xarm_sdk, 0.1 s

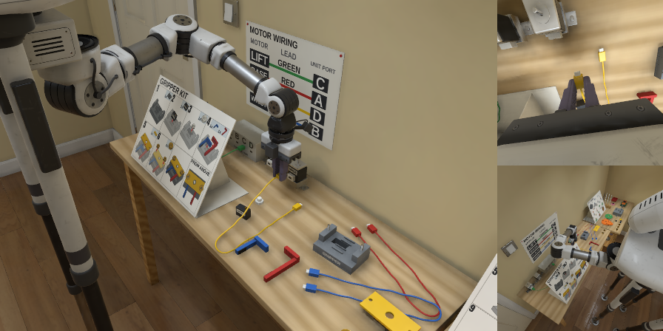R 673 -211 98, 1 0 -100, 5 -100 0, 15. Base. Camera 10 -909 766, 52 65 -55, 78 -62 0
arm.set_servo_cartesian([673.1, -211.4, 97.9, -179.9, -0.5, 2.6])
arm.set_gripper_position(114)
base.move(0.0, 0.0, 0.0)

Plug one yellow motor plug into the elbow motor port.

arm.set_servo_cartesian([656.4, -198.6, 141.9, -180.0, 0.0, 2.1])
arm.set_gripper_position(0)
